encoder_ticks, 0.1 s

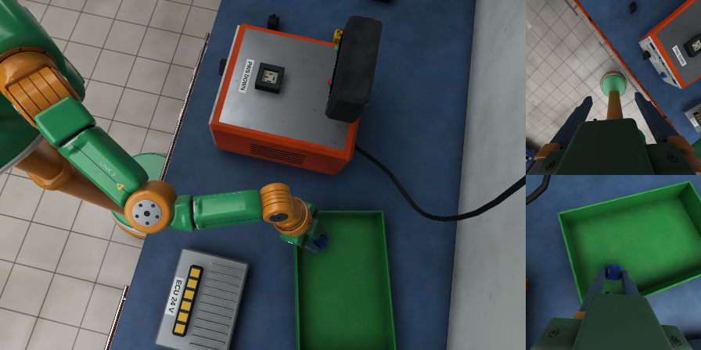R joints -8 64 25 63 -136 66 -146, 279 -620 934, 20 -46 -87, -91 -41 1, 30. L joints 147 -16 -129 40 -17 107 -134, 328 -25 1242, 0 0 -100, 0 -100 0, 80. Torso joints 868. Camera 139 -565 1692, 19 17 -97, 74 -67 2
1957,2781,2329,2762,500,2800,385,30,3724,1869,580,2504,1858,3261,524,80,868

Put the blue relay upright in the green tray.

1955,2781,2330,2764,501,2804,387,52,3729,1876,580,2514,1859,3258,523,80,868
